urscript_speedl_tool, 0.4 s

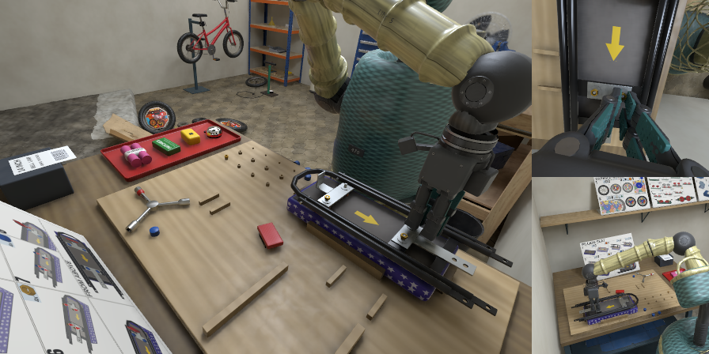R 291 321 352, 0 100 0, 82 0 57, 9. Camera 415, 3 56 83, 100 -5 0

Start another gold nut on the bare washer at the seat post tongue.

speedl(in_tool([0.001, -0.007, 0.008, 0.00, 0.00, 0.38]), a=5)
rq_move(240)
